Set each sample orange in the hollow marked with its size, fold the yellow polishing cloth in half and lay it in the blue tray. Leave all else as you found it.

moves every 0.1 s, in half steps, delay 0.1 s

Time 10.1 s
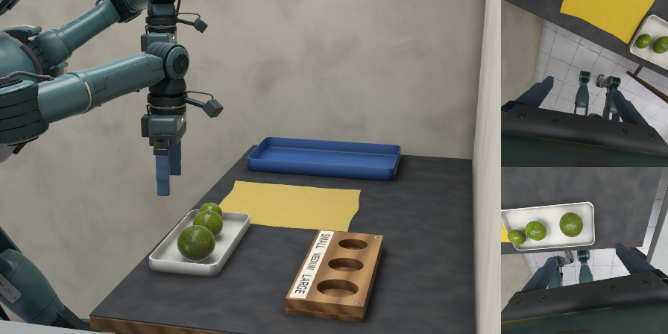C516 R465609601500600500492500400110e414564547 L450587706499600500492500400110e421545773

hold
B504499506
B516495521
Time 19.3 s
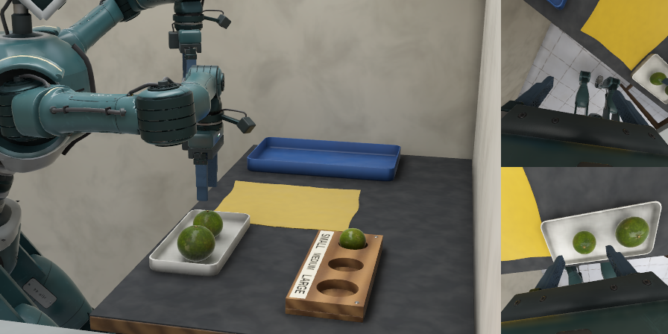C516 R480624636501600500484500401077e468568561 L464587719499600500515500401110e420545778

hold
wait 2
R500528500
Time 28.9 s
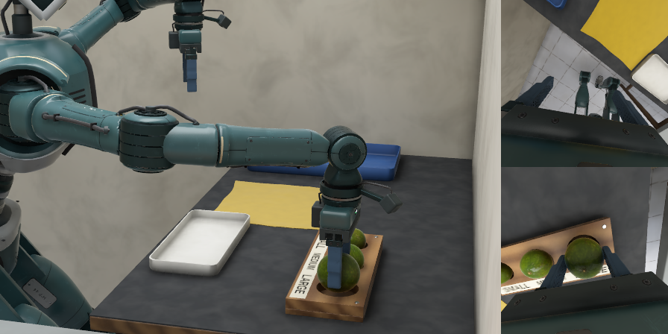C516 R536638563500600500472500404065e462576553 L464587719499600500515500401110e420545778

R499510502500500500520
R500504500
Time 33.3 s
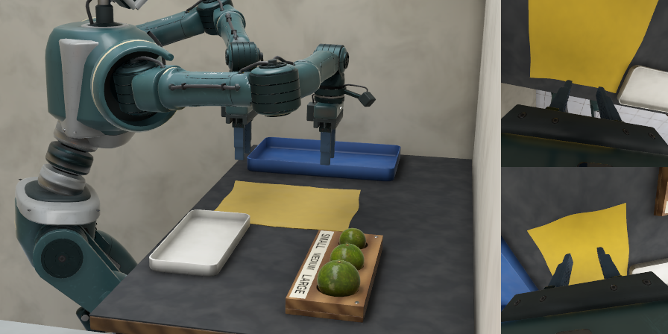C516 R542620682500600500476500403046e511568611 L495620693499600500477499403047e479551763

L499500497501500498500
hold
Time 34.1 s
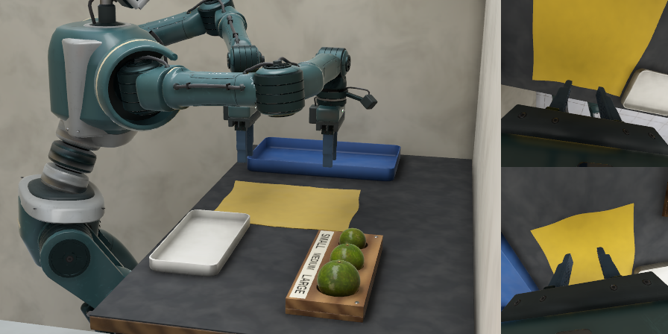C516 R543624683500600500477500403046e513568614 L496624695500600500477500403047e480552766

R504588505 L499588504
R503586502 L498584503500502500500e508536491
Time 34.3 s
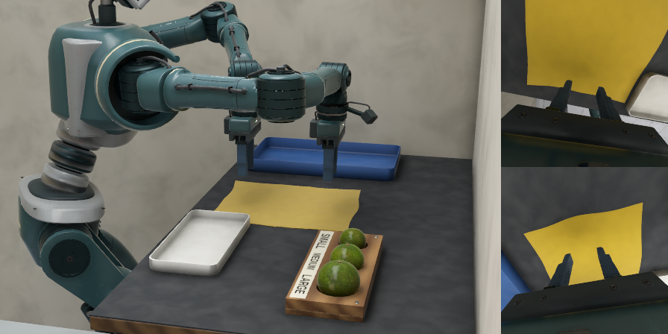C516 R544633684500600500477500403046e513571615 L496633695500600500478500403047e481556766

R502572501 L499572502
R502552501 L502552501
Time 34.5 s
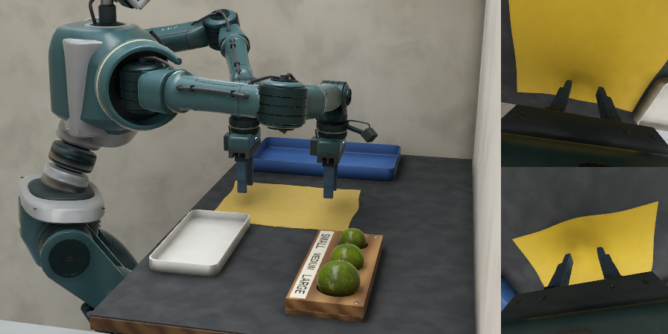C516 R544640684500600500477500403046e514575616 L496640695500600500477500403047e482561764

R500536500 L502534501
R500518500 L500516500
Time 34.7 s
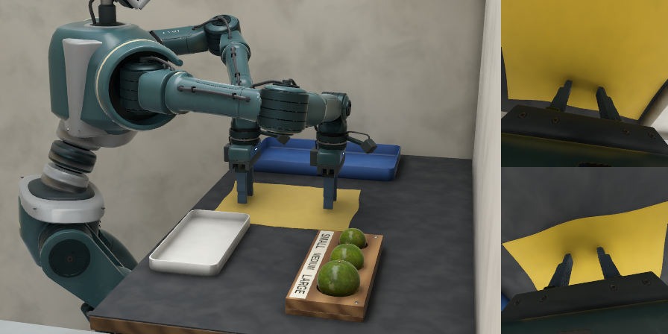C516 R544647684500600500477500403046e514578617 L496647696500600500477500403047e483564764

L500508500
hold
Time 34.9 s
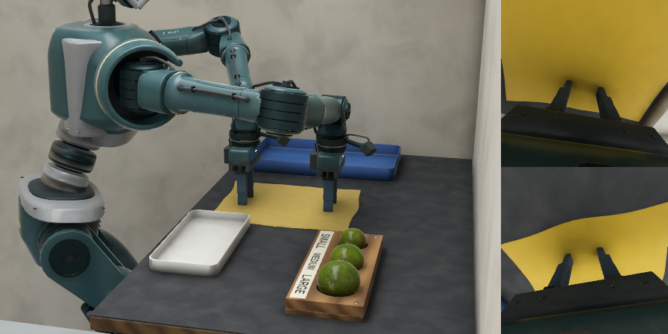C516 R544648684500600500477500403046e515578617 L496648696500600500477500403047e483565764

hold
hold
L500506500
L500504500
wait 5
R498504499500500500492 L500504500500500500492
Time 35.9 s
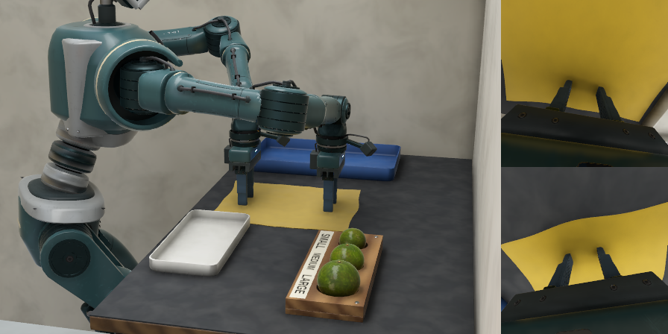C516 R544648684500600500477500403046e515578617 L496648696500600500477500403047e483565764

R497506501 L497504501
R497506501499500502490 L497504501500500500490
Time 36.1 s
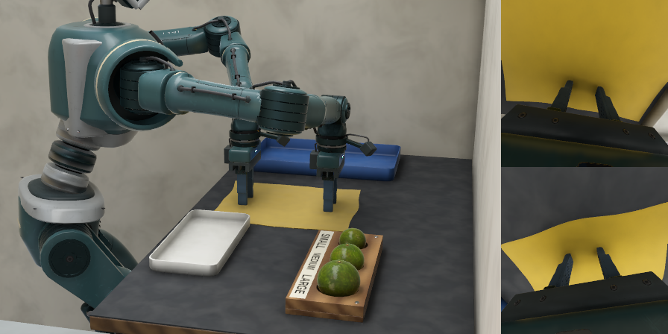C516 R544648684500600499477500403046e515578617 L496648695500600500477499403044e483565764

R496504502499500502493 L496504502
R496506502502500501490 L496504502500500500491
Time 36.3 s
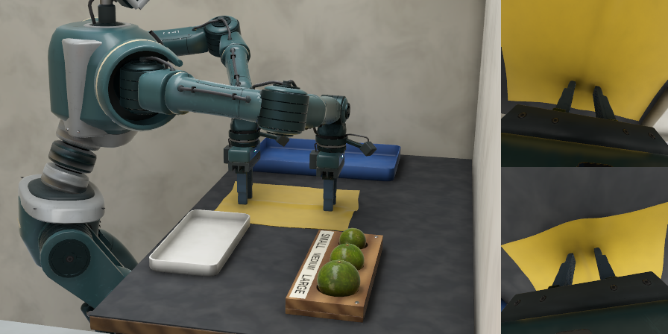C516 R544648684500600499477499403036e515578617 L496648695500600499477499403035e483565764

R496506499
R494506498500500500492 L497504501500500500493
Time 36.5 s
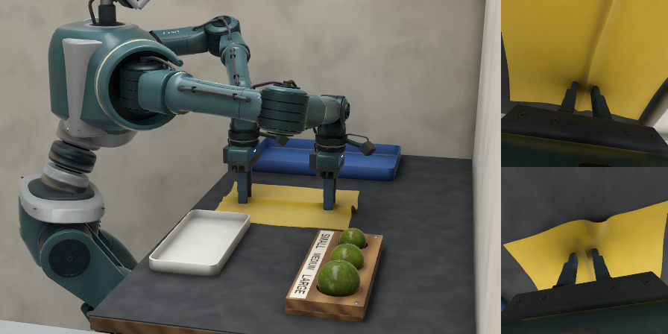C516 R544648684500600500477500403026e515578617 L495648696500600499477499403026e483564764

L494504501
R494504501499500502493 L494504501502500501493
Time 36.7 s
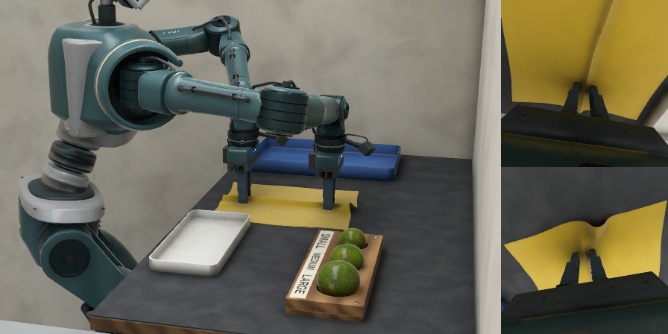C516 R544648684501600499477500403019e515578617 L495648696501600499477499403020e483564764

hold
R494506501502500501495 L496506502499500502495
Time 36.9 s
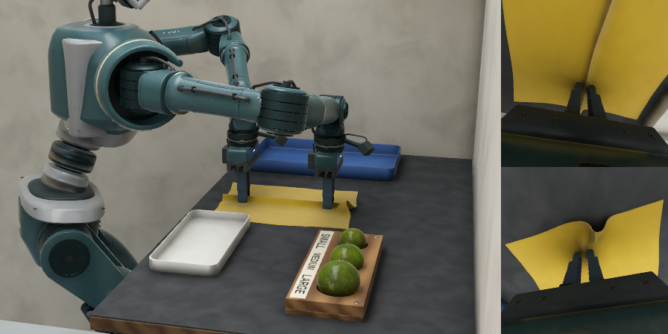C516 R543648684500600499477499403013e515578617 L495648696500600500477500403013e483564764

L494504501
R494506501499500502495 L494504501500500500495
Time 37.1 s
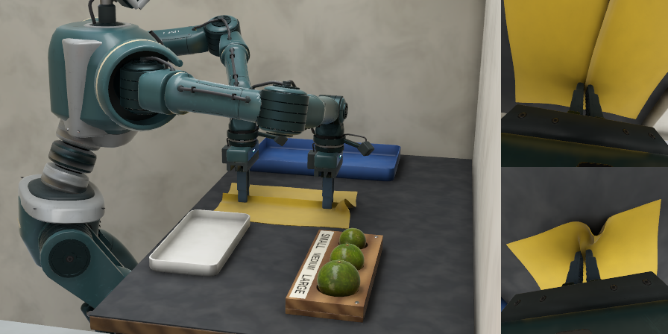C516 R543648684501600500476500403007e515578617 L495648696500600499477499403007e483564764

L494504501502500501500
R495504504
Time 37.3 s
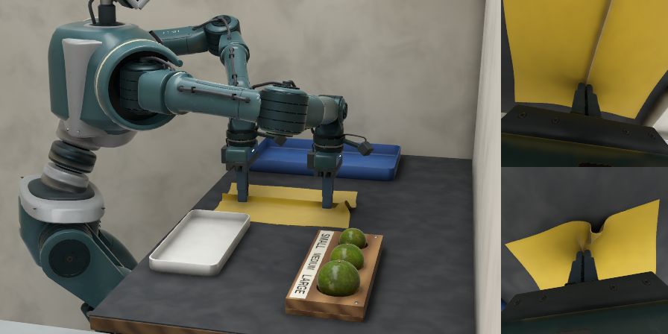C516 R543648684500600499476499403002e514578617 L494648696501600499477499403003e483564764

L496506502
hold
hold
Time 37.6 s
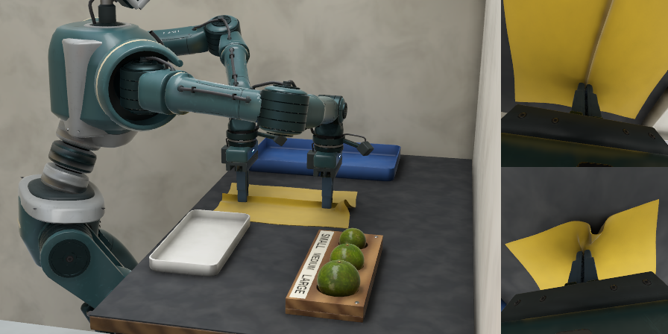C516 R543648684500600499476499403002e515578617 L494648696500600499477499403003e483564764

R496478502502498501500 L498478503
R498446503 L498446503
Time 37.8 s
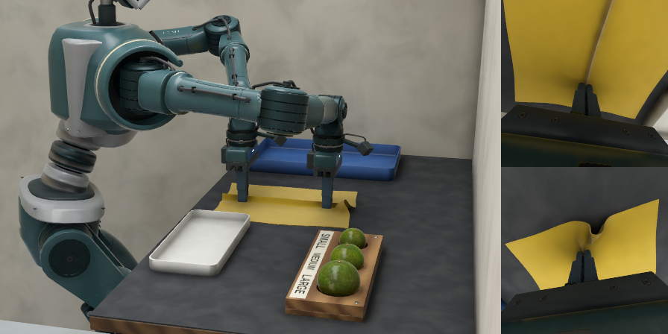C516 R542648684500600499476499403002e515578617 L494647696500600500477500403003e483564764

R503418502 L503416502
R506406502 L505404503e488448511
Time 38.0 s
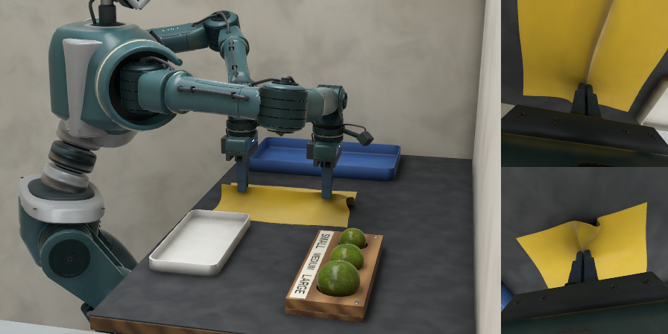C516 R542641685500600500477500403002e514576616 L494640696500600500477500403003e482562766

R507400504502500501500 L507400507502500501500
R508398510503500499500 L510398511503500499500
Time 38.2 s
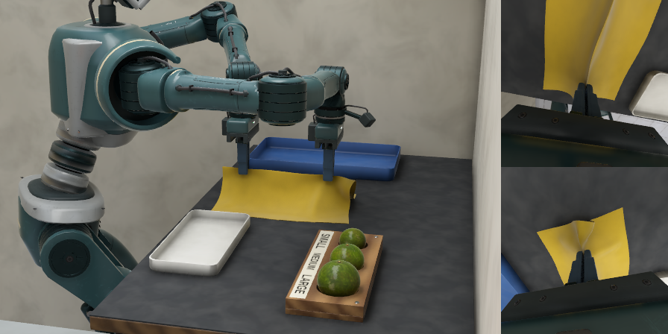C516 R543633685500600500477500403002e514573616 L495632696500600500477500403003e481556767

R511402517504500498500 L512402515506500499500
R513406523506500499500e507462522 L513404523506500499500
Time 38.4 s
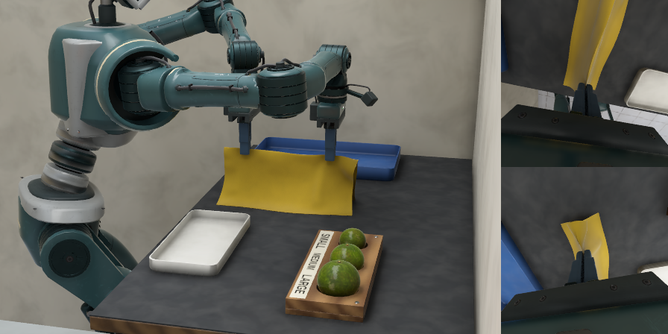C516 R544618686501600502477502403002e514569616 L496618698501600501477501403003e479551769

R512426529506500499500e508464524 L512424529506500499500
R510448533506500499500 L511448531506500499500
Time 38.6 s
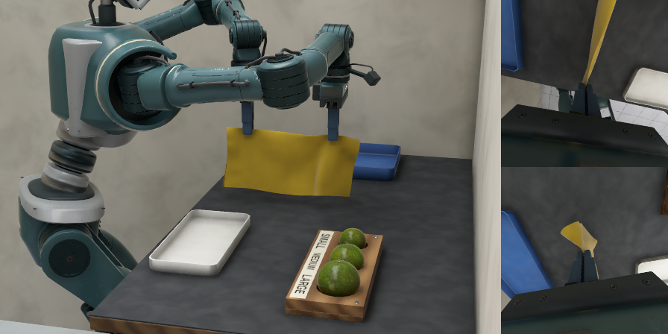C516 R546609689501600504477504403002e515565618 L498608701501600503477503403003e477546770

R506474520 L508472520
R503492507
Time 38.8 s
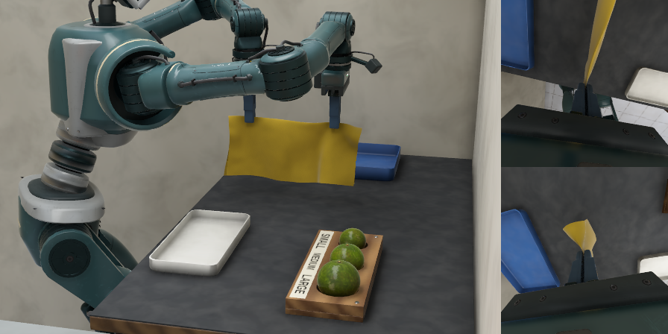C516 R546604693501600506477506403002e516562621 L499603704502600505477505403003e476543772

hold
hold
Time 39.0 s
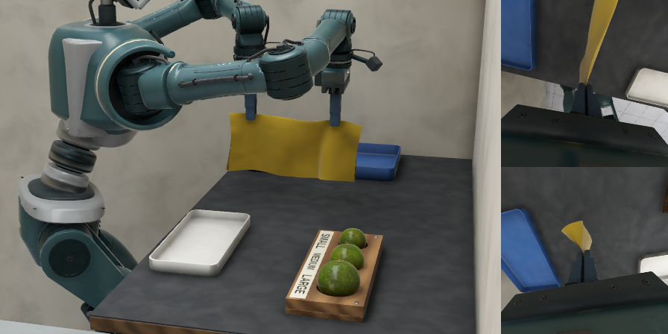C516 R546604693501600506477506403002e516562622 L499602704502600505477505403003e476543773

hold
hold
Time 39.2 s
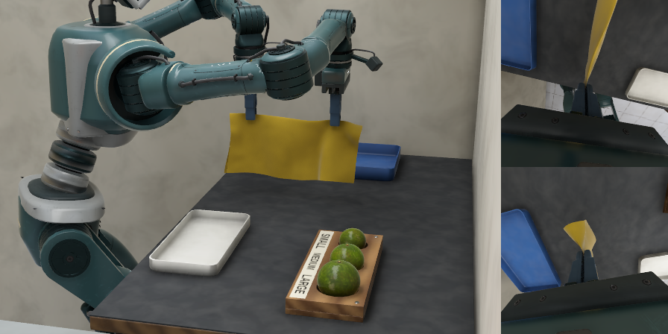C516 R547603693501600506477506403002e516562622 L499602704502600505477505403003e476543772

hold
L498502499
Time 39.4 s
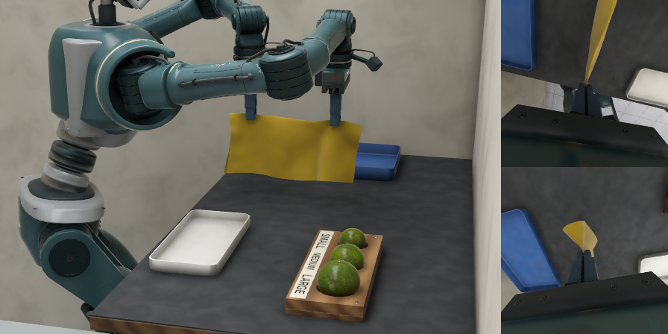C516 R547604693501600506477506403002e516562622 L499602704502600505477505403003e476543772

hold
hold
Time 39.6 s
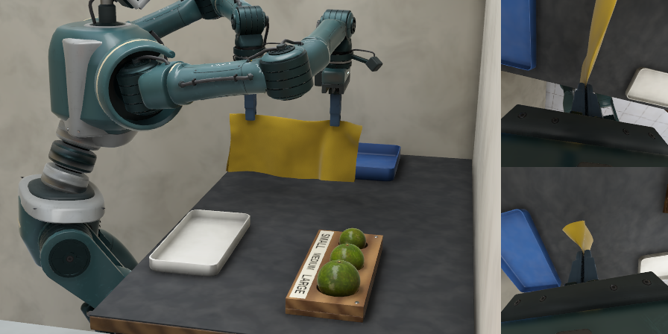C516 R547604693501600506477506403002e516562622 L499603704502600505477505403003e476543772

hold
hold
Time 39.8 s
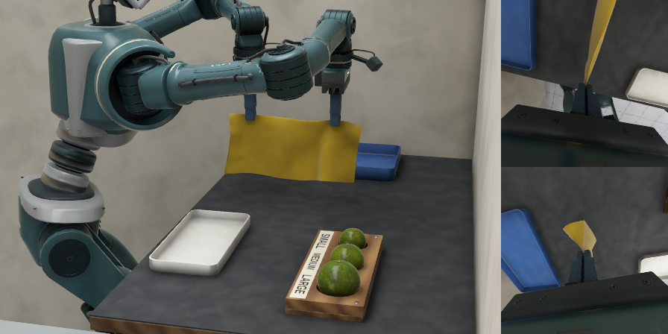C516 R547604693501600506477506403002e516562622 L499603704502600505477505403003e476543772

hold
hold
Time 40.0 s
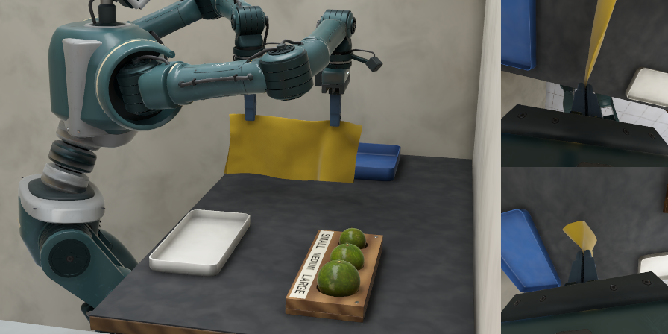C516 R547604693501600506477506403002e516562622 L499603704502600505477505403003e476543772

hold
hold
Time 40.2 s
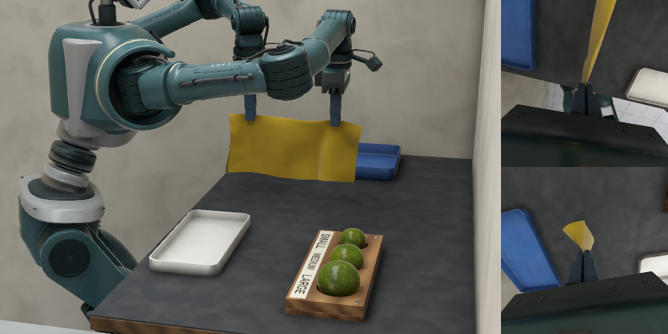C516 R547604693501600506477506403002e516562622 L499603704502600505477505403003e476543772

hold
hold
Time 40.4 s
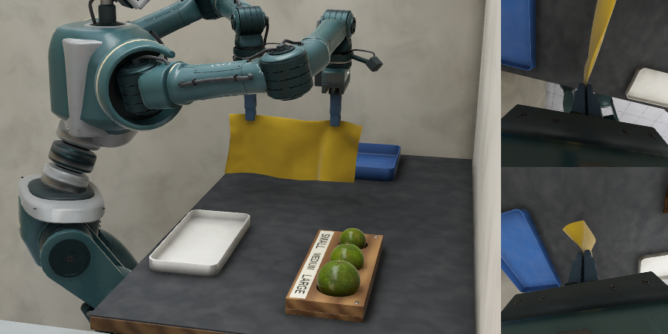C516 R547604693501600506477506403002e516562622 L499603704502600505477505403003e476543772

hold
hold
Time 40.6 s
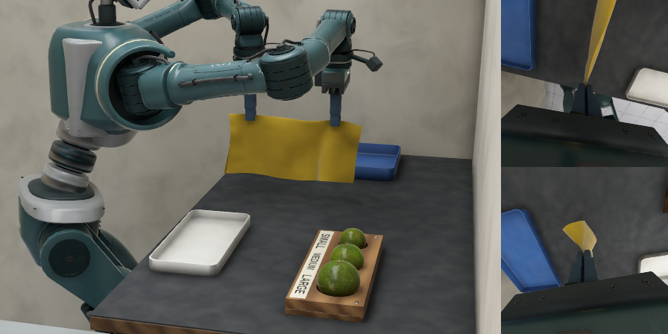C516 R547604693501600506477506403002e516562622 L499603704502600505477505403003e476543772

hold
hold
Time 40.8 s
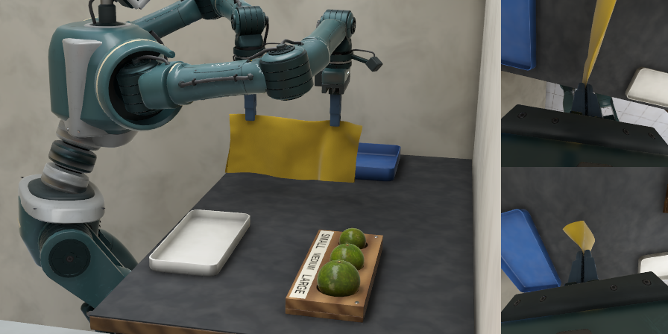C516 R547604693501600506477506403002e516562622 L499603704502600505477505403003e476543772

hold
hold
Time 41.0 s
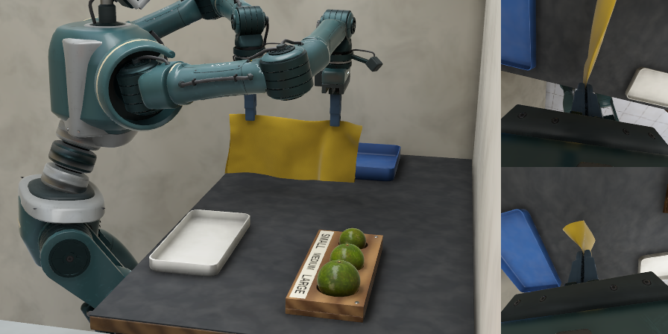C516 R547604693501600506477506403002e516562622 L499603704502600505477505403003e476543772

hold
hold
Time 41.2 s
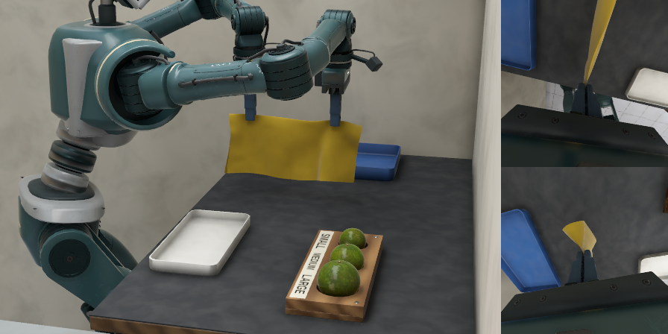C516 R547604693501600506477506403002e516562622 L499603704502600505477505403003e476543772

hold
hold
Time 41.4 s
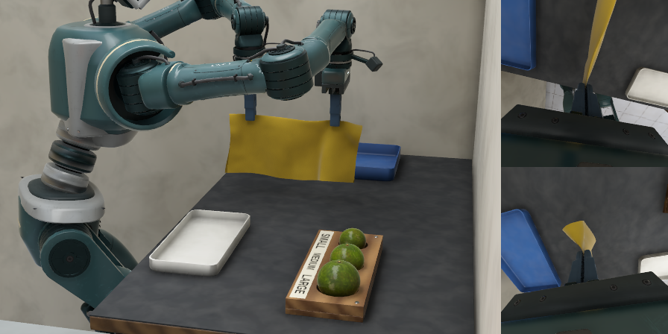C516 R547604693501600506477506403002e516562622 L499603704502600505477505403003e476543772

hold
hold
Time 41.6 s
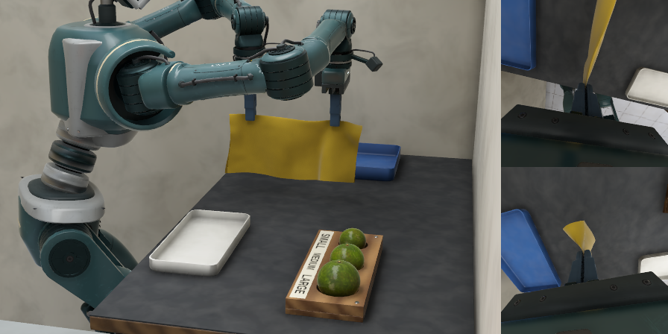C516 R547604693501600506477506403002e516562622 L499603704502600505477505403003e476543772

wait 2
R502500504501500498500 L501500506502500501500
R509500527507500497500 L510500528506500499500
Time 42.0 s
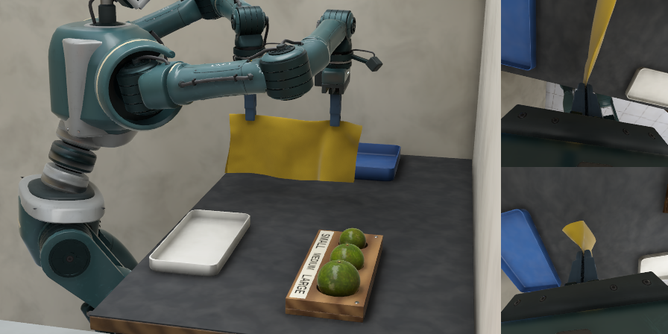C516 R547604693501600506477506403002e516562622 L499603704502600505477505403003e476543772

R516500556511502498500 L518498557511500498500
R526498581517502497500 L526498584515500495500e486488539
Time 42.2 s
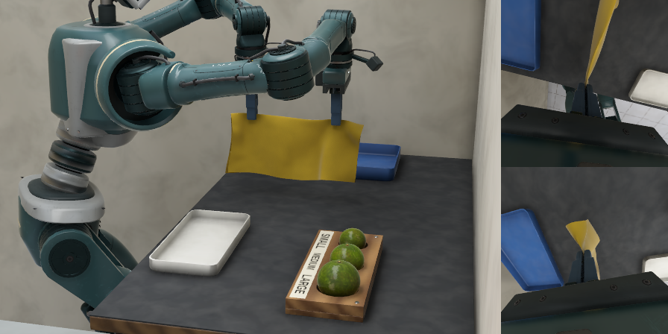C516 R547604695502600508477508403002e517562623 L500603706502600507477507403003e476543774

R530498596519500496500 L530498596517500497500e482486546
R530498601522500495500 L531498602519500496500
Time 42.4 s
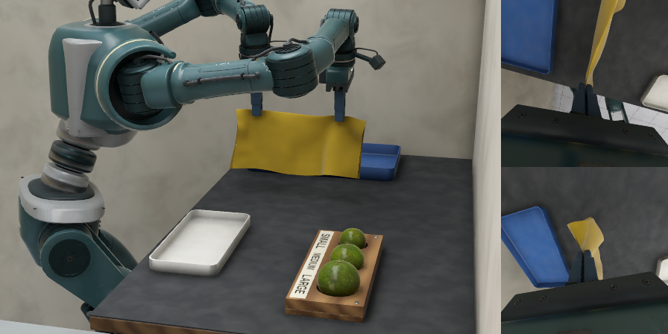C516 R551603706504599516476516404002e519562628 L503603718504599514477514404003e474541778

R531498602523500494500 L533496603519500496500
R533498603523500494500 L532496605519502496500
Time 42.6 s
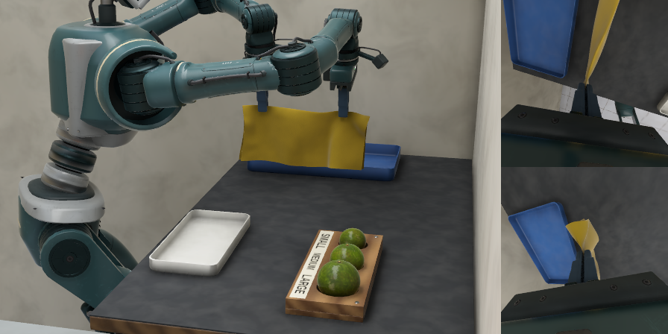C516 R553603715505598521477522405002e521563635 L506602726505598519477519405003e472540783

R533498603522502493500 L530498604519502496500
R533498603522502493500 L532500605520500494500e479492536
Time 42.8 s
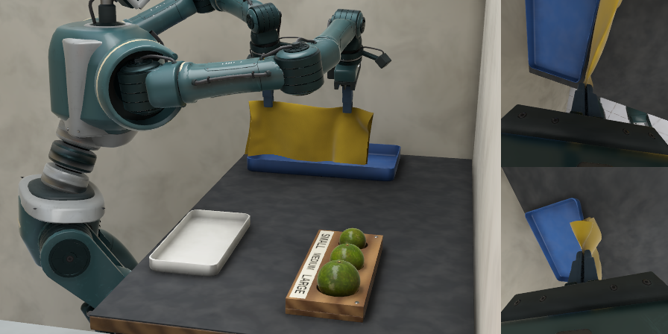C516 R558603729507595531477532408002e523564642 L510602741507596527477528407003e470540789

R531500602523500494500 L533500603520500494500
R532500600523500494500 L533498603520500494500
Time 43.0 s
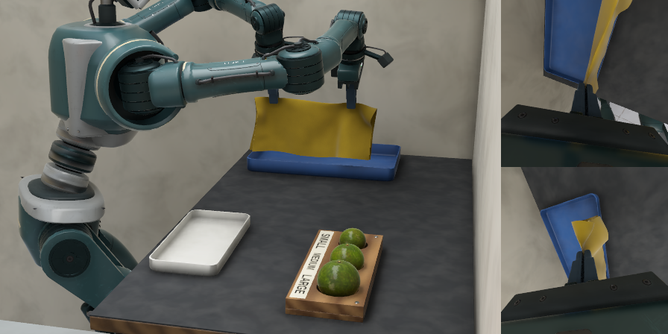C516 R561603737509593536477537410002e524565650 L513602749508594532477533409003e468540793

R533502603523502494500 L533500603519500496500
R533502603522502493500 L531502602519500496500
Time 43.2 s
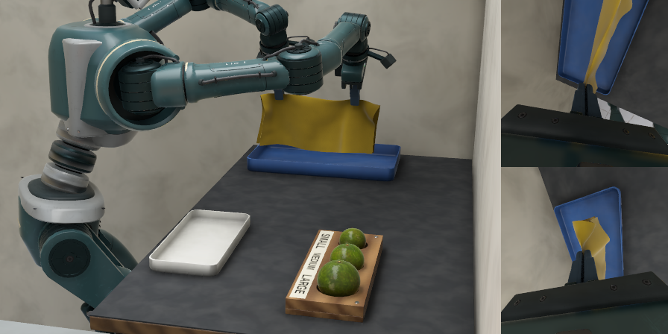C516 R565603751511588546478547415002e524567658 L518602763510591541478542412003e466540797

R532506600522500493500 L530506601520502494500e484502525
R532512600523500494500 L531512599520502494500e485504523
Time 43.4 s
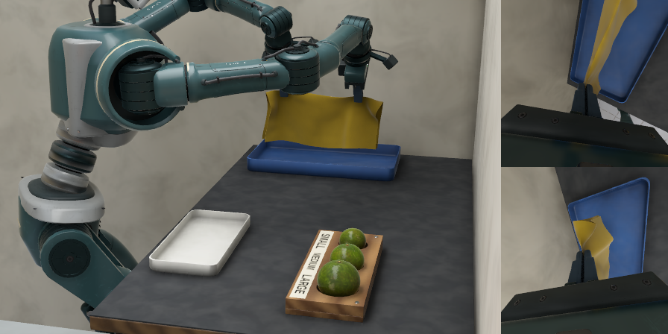C516 R569604762513584552479554418002e524569667 L521603774512587547478548415003e464541801

R531522595523502494500 L528520595519500496500e491510521
R524534576519502493500 L524536576517500497500
